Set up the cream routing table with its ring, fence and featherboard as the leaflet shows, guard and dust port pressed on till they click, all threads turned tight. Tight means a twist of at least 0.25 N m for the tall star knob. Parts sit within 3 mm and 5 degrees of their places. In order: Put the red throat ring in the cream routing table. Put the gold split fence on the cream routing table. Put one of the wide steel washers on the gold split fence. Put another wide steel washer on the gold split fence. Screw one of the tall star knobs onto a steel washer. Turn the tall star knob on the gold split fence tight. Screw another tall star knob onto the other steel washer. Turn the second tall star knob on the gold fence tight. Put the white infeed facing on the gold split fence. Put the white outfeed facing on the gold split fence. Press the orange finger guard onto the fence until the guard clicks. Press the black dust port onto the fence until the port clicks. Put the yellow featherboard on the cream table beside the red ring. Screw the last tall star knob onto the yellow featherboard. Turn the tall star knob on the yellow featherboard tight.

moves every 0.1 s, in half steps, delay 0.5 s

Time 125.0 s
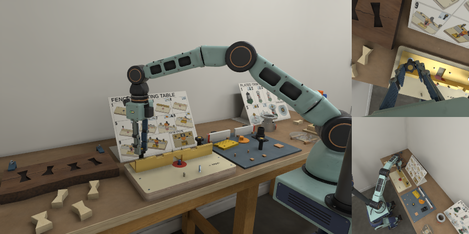C516 R468592464501600500546499589034e550505440

R499500502500610500500
R499500502501612498500
R499500502501610498500e490506476
R499500502501610498500
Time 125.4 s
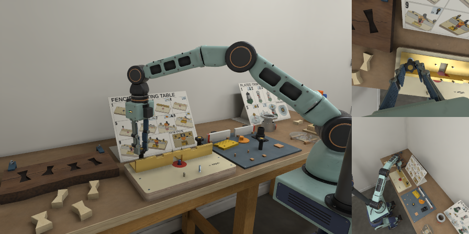C516 R468592464501600500566500575033e550505439

R499500502501610498500
R499500502501610498500
R499498502500608497500
R499498502500610497500e489512480
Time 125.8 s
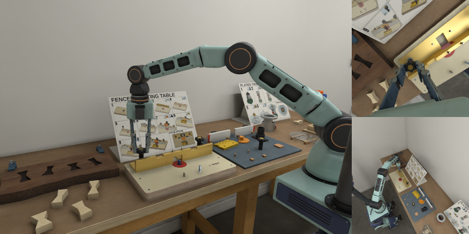C516 R468592464501600500600499502033e549506435

R499498502500612497500
R499498502500610497500
R499498502500610497500
R499498502498612499500
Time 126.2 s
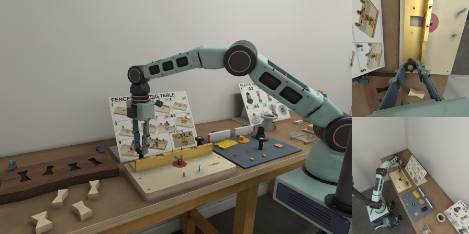C516 R468592464500600500569500427033e547506431

R499498502498612499500e490514483
R499498502498612499500
R499498502498608499500
R499498502498610499500
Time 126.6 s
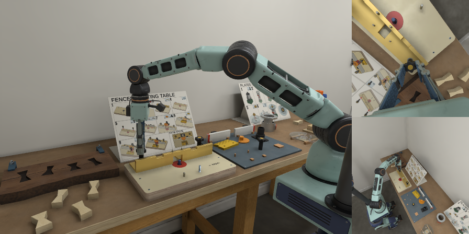C516 R468592464500600500492500400033e546507426

R499498502498612499500
R499498502500612500500
R499496502501612498500e489518485
R499496502500610497500
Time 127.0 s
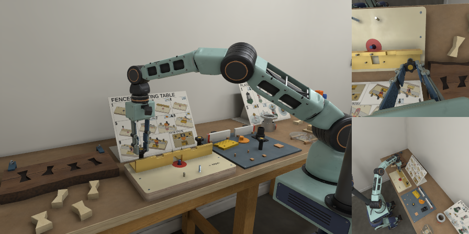C516 R468592464500600500421500439033e544509422

R499496502500610500500
R499496502501608498500
R499496502500612497500e491520491
R498496503500610500500
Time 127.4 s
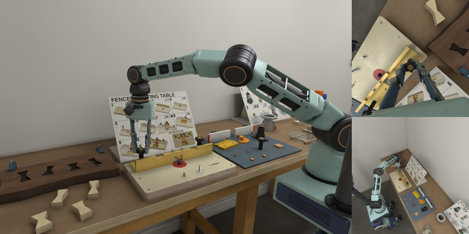C516 R468592464500600500402500519033e543511419

R498496503500612500500
R498496503498610499500
R498496503498586499500e493518495
R498498503500542500500
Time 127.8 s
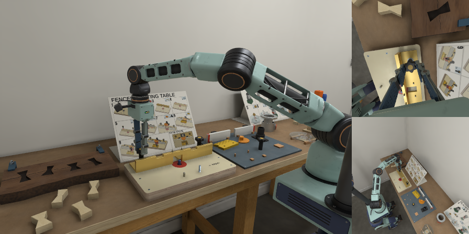C516 R468592464500600500448500586033e541514416

R498498503500510500515
hold
hold
hold
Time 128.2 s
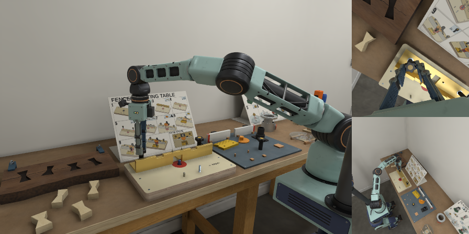C516 R468593464501600500528500596033e540517414

R501502498500474500500
R501500498500430500500
R500500500500400500500
R500500500500390500500
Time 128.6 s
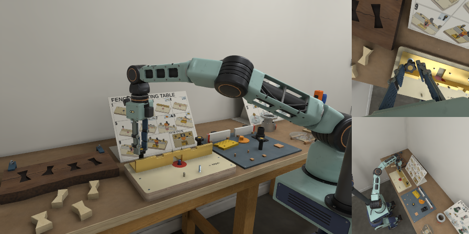C516 R468592464501600500546500589049e539518413

R500500500500390500500
R500500500500390500500e505490511
R500500500500390500500
R500500500500390500500
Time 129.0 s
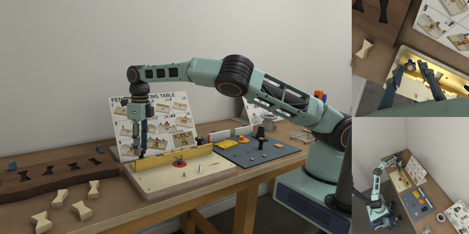C516 R468592464501600500513500599049e540516415

R502500501499390502500
R500498500499390502500e505488513
R500498500500388500500
R498500499500390500500
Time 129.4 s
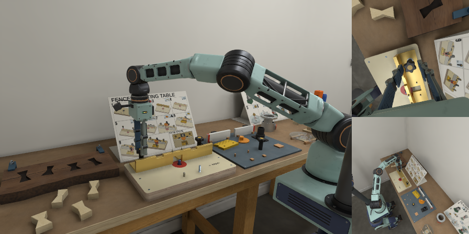C516 R468592464501600500443501582049e541514417

R500500500500390500500
R502500501500392500500
R501502498500390500500e505492513
R500500500500388500500
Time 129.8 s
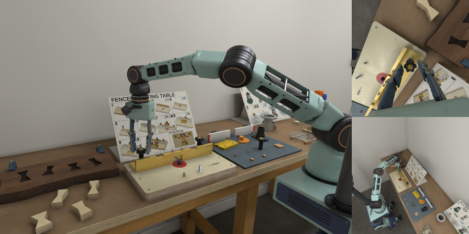C516 R468592464500600500401500513049e543511420

R500500500500390500500
R500500500500390500500
R500500500498388499500e506498516
R500500500500388500500
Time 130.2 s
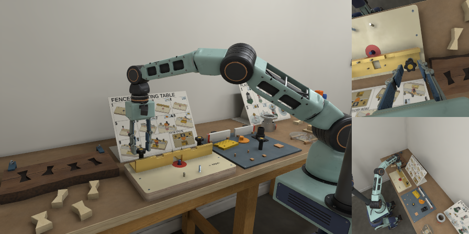C516 R468592464501600500424500435049e544509423

R500500500499392502500
R500500500499390502500
R500500500500388500500
R501500498500388500500e504498512
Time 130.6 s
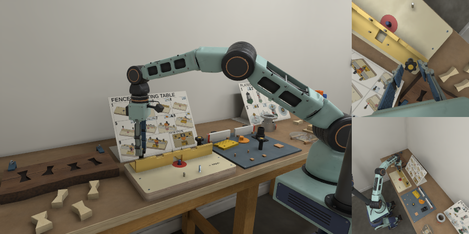C516 R468592464501600500508500400049e546507428

R500500500500390500500
R500500500500390500500
R500500500499392502500
R501500498499392502500
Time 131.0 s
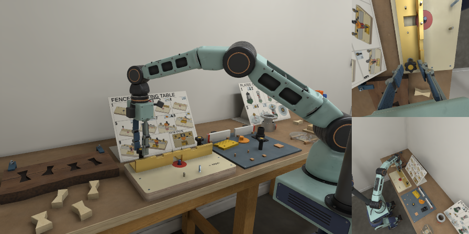C516 R468592464500600500572499431049e547506431

R502500501500392500500
R500500500500388500500
R500500500499416502500e502500511
R500500500499458502500
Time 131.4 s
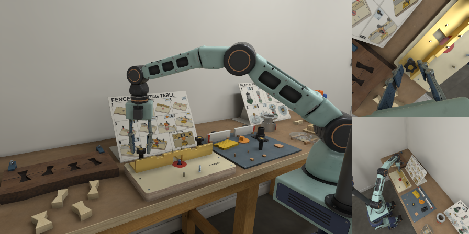C516 R468592464501600500600499508049e548506435

R500500500500490500500
R500500500
hold
R500500500500500500460
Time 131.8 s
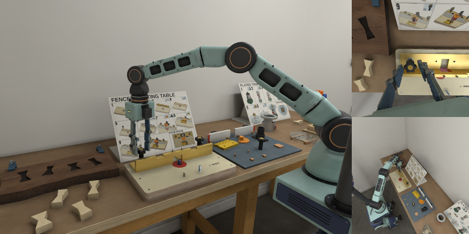C516 R468592464501600500561499579049e550506440

R500500500500500500460
R500500500500500500460
R500500500500500500462
hold
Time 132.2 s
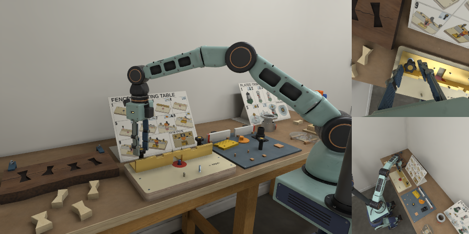C516 R468592464501600500546500589049e550506440

hold
R500500500500526500500
R500500500500570500500
R500500500500600500500
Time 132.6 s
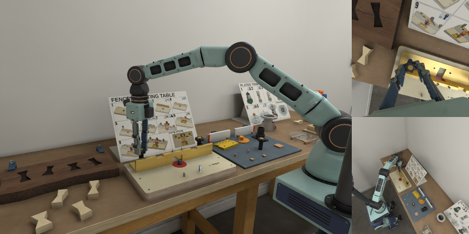C516 R468592464501600500545500589034e550506440

R500500500501610498500
R500500500501610498500
R500500500500608497500
R500500500500610497500e490506476
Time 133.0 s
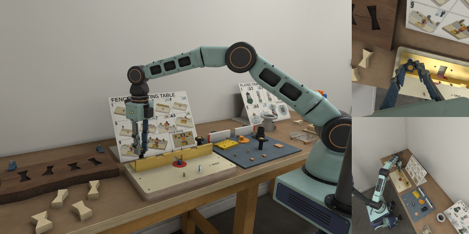C516 R468592464501600500558500581033e550506440

R500500500500612497500
R500498500500610497500
R499498502500612497500
R499498502500610497500
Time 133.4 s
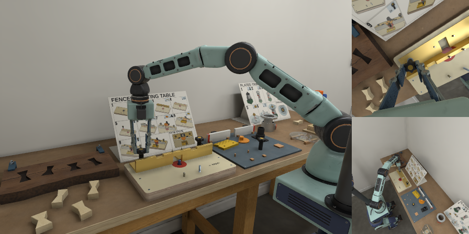C516 R468592464500600500599500513033e549505436

R499498502500610497500
R499498502500610497500e487514481
R499498502500612497500
R499498502500610497500
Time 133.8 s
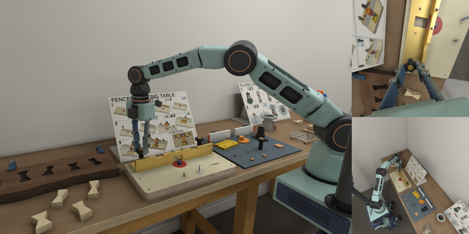C516 R468593464500600500576500435033e548505431

R499498502498610499500
R499498502498610499500
R499498502498612499500e489516485
R498498503498610499500
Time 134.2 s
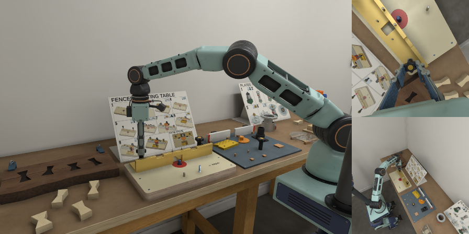C516 R468593464500600500503500400033e546507427

R498498503498610499500
R498496503500610500500
R499496502500610500500
R498496503500612500500
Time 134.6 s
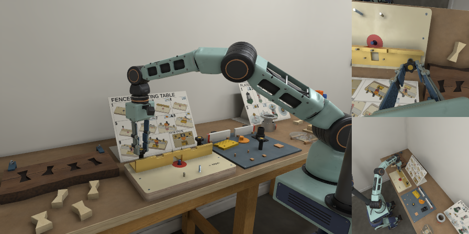C516 R468593464501600500428500431033e545508424

R498496503500612500500e490518486
R498496503500612500500
R498496503500610500500
R498496503500610500500
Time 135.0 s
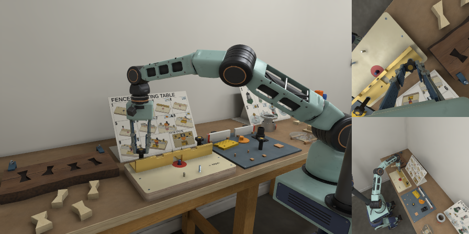C516 R468593464501600500400501507033e543511420

R498496503500610500500
R499496502498586499500
R499498502498540499500
R499498502498510499515
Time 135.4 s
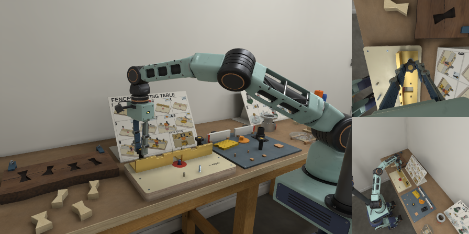C516 R468593464500600500448500585033e541514416

hold
hold
hold
R502502501
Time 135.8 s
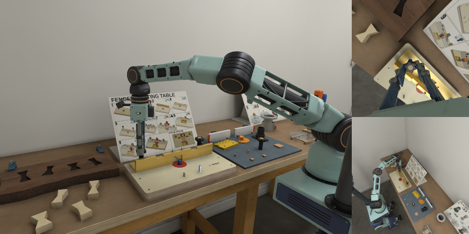C516 R468593464500600500503500600033e540516414

Re496506495
R500500500500474500500
R498502499500430500500
R502500501500400500500
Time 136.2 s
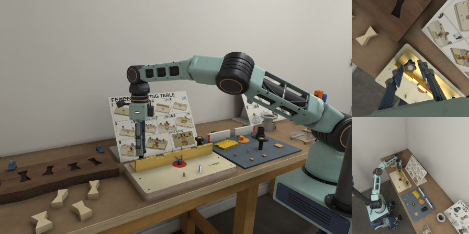C516 R468592464501600499505501600049e540516415

R502500501500392500500
R500500500500390500500
R500498500499390502500e507490510
R500500500499388502500
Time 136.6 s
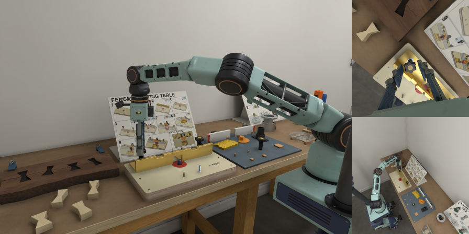C516 R468593464501600499489501599049e540517415

R501500498500388500500
R500498500500390500500
R500500500500392500500
R500500500500414500500
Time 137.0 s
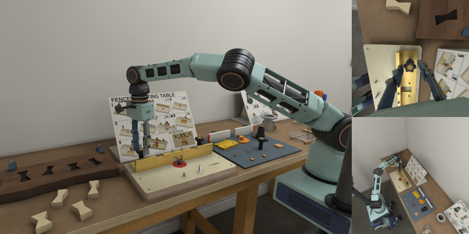C516 R468593464501600499415501552049e542513418

R500500500500460500500
hold
R500500500500500500500
R500500500
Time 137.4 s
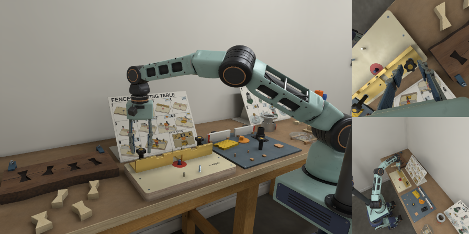C516 R468593464501600500402501480049e543511421

hold
R500500500500500500460
R500500500500500500460
R500500500500500500460
R500500500500500500460
R500500500500500500490
R500500500500500500490
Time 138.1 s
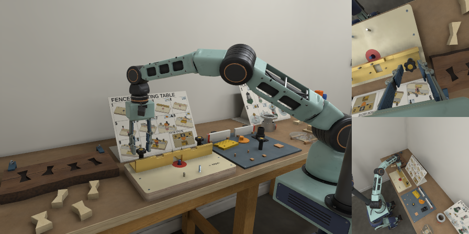C516 R468593464501600500411501454049e544510422

R500500500500518500490
R500500500500550500500
R500500500500572500500e493510485
R500500500500578500500
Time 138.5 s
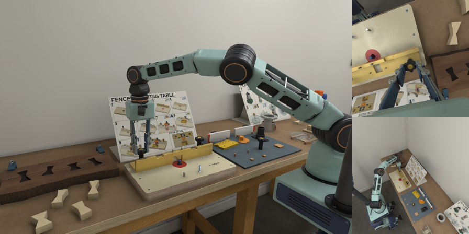C516 R468593464501600500411501454034e544510422

R500500500500580500500
R498500499500580500500
R498500499500562500500
R498500499500532500500
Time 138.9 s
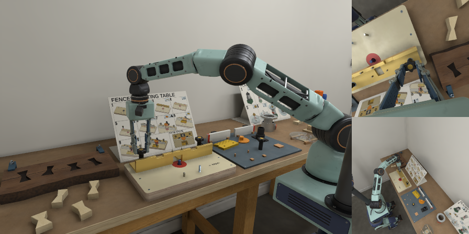C516 R468593464501600500405501470033e544510422

hold
hold
R497500500500504500515
hold
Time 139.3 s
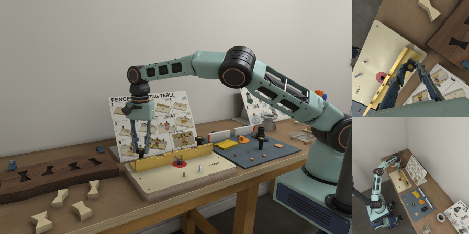C516 R468593464501600500404501527033e542512419

hold
hold
hold
hold
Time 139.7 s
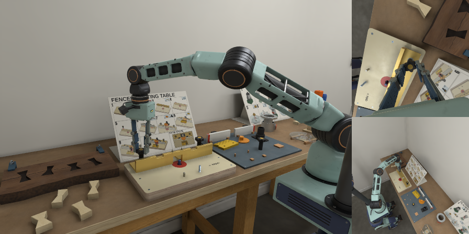C516 R468593464501600500408501539033e542512419

R500482500
R503464502
R514456515500504500500
R530460531500506500497
R551470553500510500500e519466504
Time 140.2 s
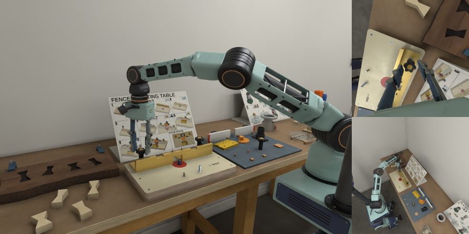C516 R468593464501600500408501540049e542513419

R567484567500514500500e523466506
R575494578500516500500e524466515
R579496583500518500500e522470521
R578498580501518498500
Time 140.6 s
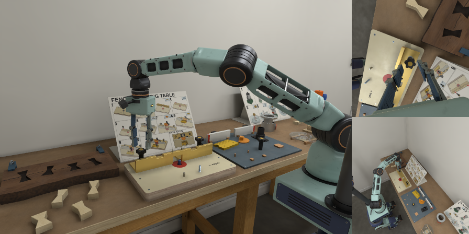C516 R469587465501600500409501541049e544510420

R577500579501516498500
R578500580501516498500
R579500583500516500500
R577500579500516500500
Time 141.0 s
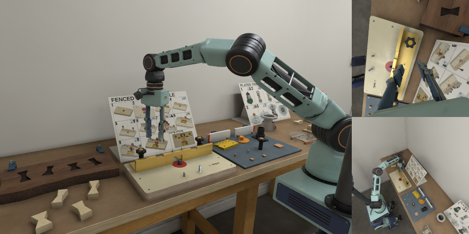C516 R483582479500600500413500550046e549502421

R578500580501518498500e512496535
R577498579501516498500e509502536
R578500580501516498500e510502541
R578500580500516500500e512502545
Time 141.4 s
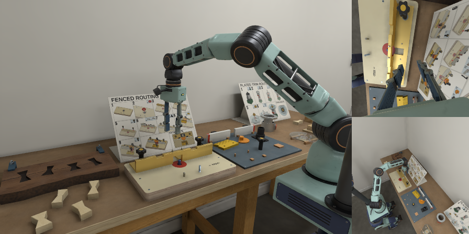C516 R501582496500600500421500561046e553497427

R578500580500516500500
R577500582501516498500
R577502582503518500500
R578510577502516501500
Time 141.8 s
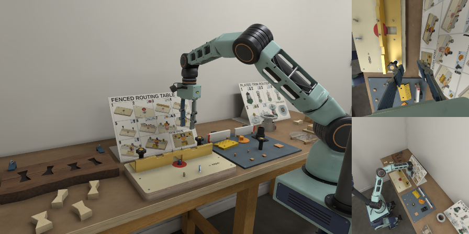C516 R518582513500600499429501570046e557496436

R573520574500514500500
R558540560501512498500
R542558544503510500500e496532537
R524558525
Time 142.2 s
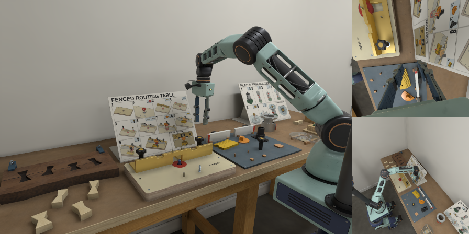C516 R535582530500600499438501578046e560497447

R510546510
R502524501
hold
R498500499500502500500
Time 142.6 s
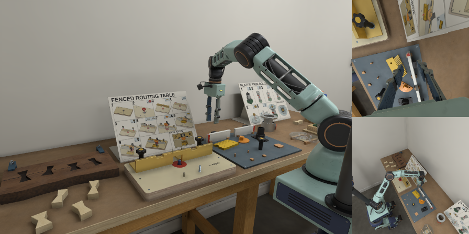C516 R552589546500600499448501585046e563503462

hold
R500500500
R503502500
R504514501
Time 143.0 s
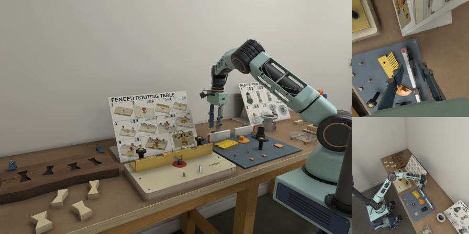C516 R554597548500600500449500586046e562506463

R504528501
R504536501501500498500
R502534501
R500520500
